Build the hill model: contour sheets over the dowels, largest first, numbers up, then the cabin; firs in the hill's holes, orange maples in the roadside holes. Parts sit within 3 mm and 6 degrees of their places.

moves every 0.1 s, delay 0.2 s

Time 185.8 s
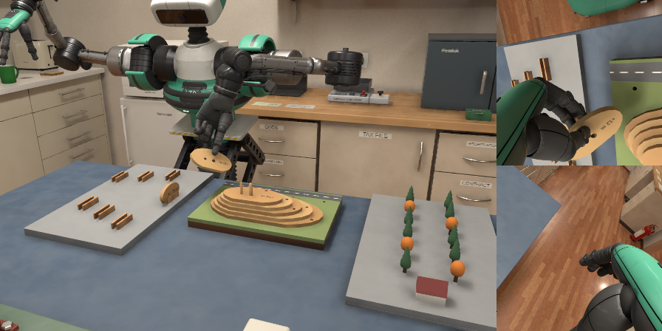C521 R335536565499600501466500406096t515488623i521606624m504606625r487607622l472604602e335542653 L480584493483569430534437430002t518453622i522435626m503436626r490460566l479461560e565545549

L524497481481515491500
L524498480481515491500
L523498480480514491500
L523498480480514491500
L523499480481515491500
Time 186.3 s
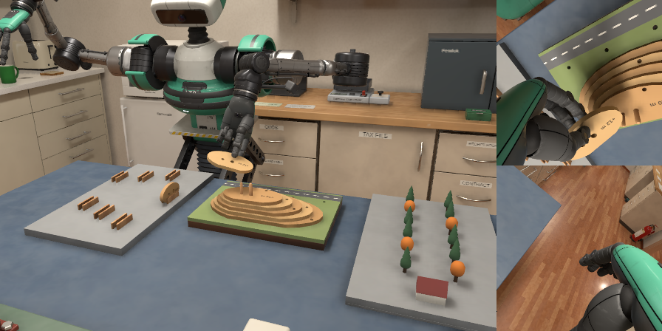C521 R335536565499600501466500406096t515488623i521606624m504606625r487607622l472604602e335542653 L493582482470543415504412454002t518453622i522435626m503436626r490460566l479461560e572547559

L520505483484512492500
L516511487487509494500
L509515493493505497500
L503515498
L500510500
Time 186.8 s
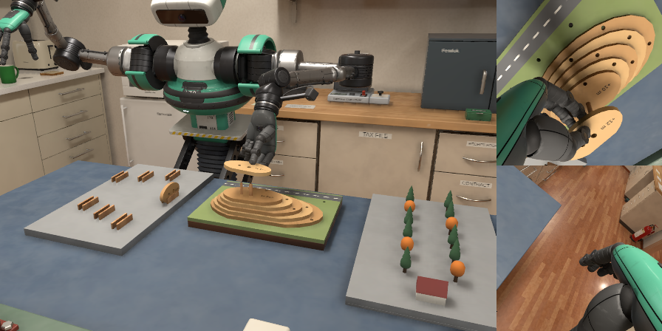C521 R335536565499600501466500406096t515488623i521606624m504606625r487607622l472604602e335542653 L501585473457525413486403479002t518453622i522435626m503436626r490460566l479461560e577549567

L500504501500500500500
L500501501
hold
hold
L500499499502500498500
L500499498505500496500
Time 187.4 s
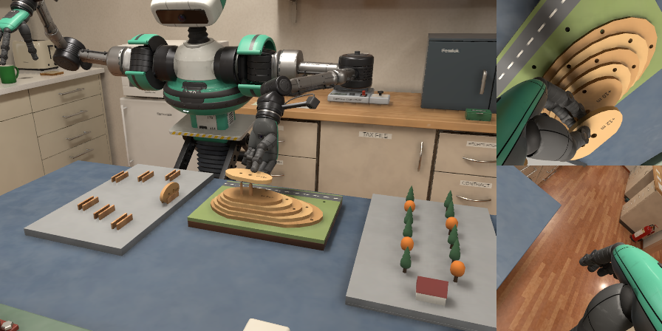C521 R335536565499600501466500406096t515488623i521606624m504606625r487607622l472604602e335542653 L501588473457525413486403480002t518453622i522435626m503436626r490460566l479461560e577549567

L499499498507500495500
L498499498507500494500
L499499498506500494500
L500499498505500495500
L500501499503500497500
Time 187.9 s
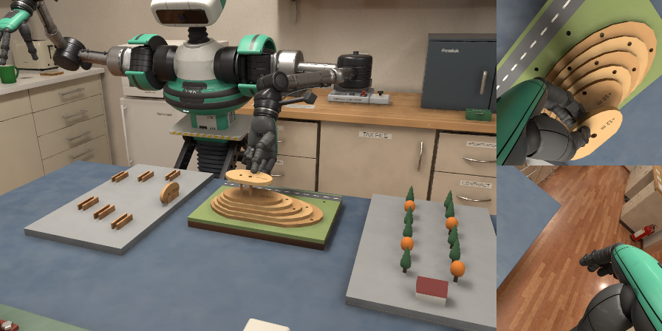C521 R335536565499600501466500406096t515488623i521606624m504606625r487607622l472604602e335542653 L501588473459537416478407470002t518453622i522435626m503436626r490460566l479461560e573549561

L500504500
L500505501
L500503500
L500503500
L500503500
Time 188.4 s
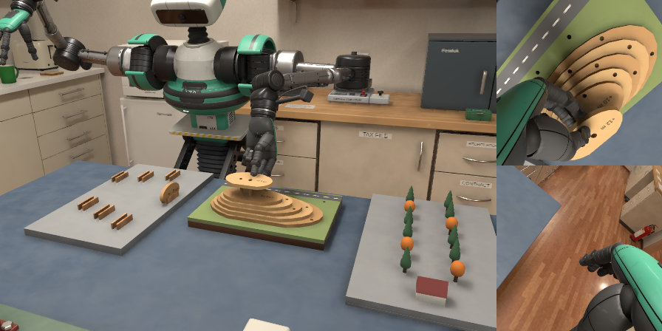C521 R335536565499600501466500406096t515488623i521606624m504606625r487607622l472604602e335542653 L501590472461541418474409467002t518453622i522435626m503436626r490460566l479461560e572549560

hold
hold
L500500500
hold
Lt498498499i500505499m500504499
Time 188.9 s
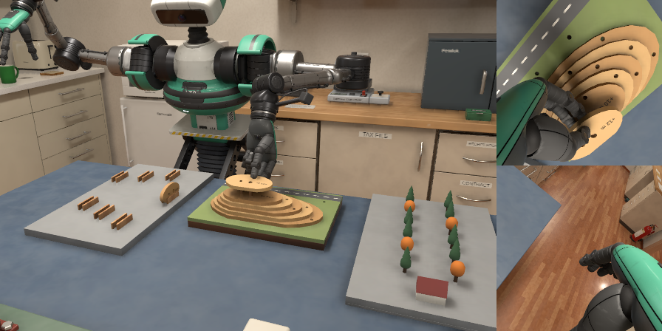C521 R335536565499600501466500406096t515488623i521606624m504606625r487607622l472604602e335542653 L501591472461541418474409467002t518453622i522435626m503436626r490460566l479461560e572549560

Lt499499500i500502500m500501500
L500500501t500501500i500499500m500499500
L502499505i500498500m500498500
L505497510t500501500i500497500m500498500
L507495513t500502500i500497500m500497500
